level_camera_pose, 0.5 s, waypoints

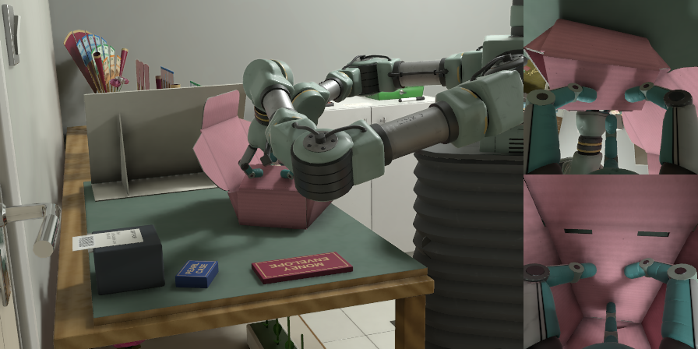R 57 421 1486, -14 98 -10, 65 1 -76, 75, tips 0 -30 132, 25 14 130, -67 39 147. L 11 312 1373, 1 85 53, -92 21 -32, 44, tips 0 30 133, 26 -15 132, -26 -15 133. Base. Camera 439, -1 23 97, 100 4 0
R514605621486598490565501424075t500500500i500500500m500500500 L503578593501585553408521468044t500500500i500500500m500500500 B500500500

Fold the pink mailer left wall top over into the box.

R514608622486599491565503424072i501500503m507498502 L500581588501585552460548422045t500500501i501500501
